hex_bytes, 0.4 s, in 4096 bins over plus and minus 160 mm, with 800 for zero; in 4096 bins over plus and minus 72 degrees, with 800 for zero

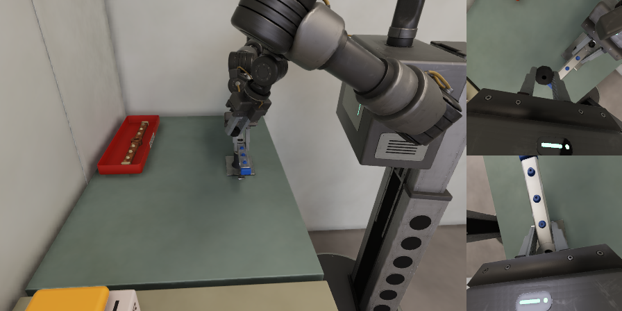R 32 493 883, 3 87 -48, -100 0 -7, 29. L 7 368 767, -40 89 22, 79 20 58, 30. Base. Camera 1442, 0 51 86, 100 -1 0

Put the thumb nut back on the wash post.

79A8058B7800800800FF1800800800800800800FFF800800800
